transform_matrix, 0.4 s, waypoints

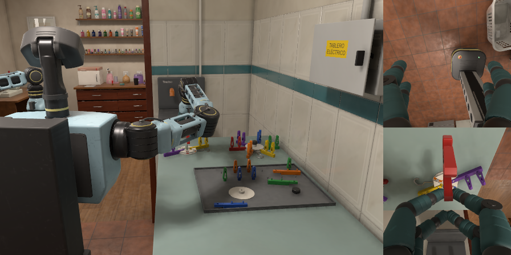R 659 -302 188, 40 8 -91, -18 98 0, 5, tips 19 -9 130, 19 12 130, -19 5 128, -19 -5 128. L 407 284 225, 0 0 -100, 0 -100 0, 112, tips 19 66 131, 19 -66 131, -19 -66 131, -19 66 131. Base. Camera -738 -459 582, 95 9 -28, 10 -100 -1
right matrix: -0.898 -0.183 0.400 0.659 -0.166 0.983 0.077 -0.302 -0.407 0.003 -0.913 0.188; gripper: 0.005; thumb: 0.019 -0.009 0.130; index: 0.019 0.012 0.130; middle: -0.019 0.005 0.128; ring: -0.019 -0.005 0.128
left matrix: 1.000 0.000 -0.001 0.407 0.000 -1.000 -0.001 0.284 -0.001 0.001 -1.000 0.225; gripper: 0.112; thumb: 0.019 0.066 0.131; index: 0.019 -0.066 0.131; middle: -0.019 -0.066 0.131; ring: -0.019 0.066 0.131
base: 0.000 0.000 0.000

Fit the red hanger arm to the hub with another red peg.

right matrix: -0.899 -0.180 0.398 0.678 -0.164 0.984 0.074 -0.300 -0.405 0.001 -0.914 0.175; gripper: 0.000; thumb: 0.018 0.013 0.118; index: 0.020 -0.022 0.108; middle: -0.019 -0.022 0.109; ring: -0.019 0.022 0.109
left matrix: 1.000 0.000 0.000 0.406 0.000 -1.000 -0.001 0.283 0.000 0.001 -1.000 0.226
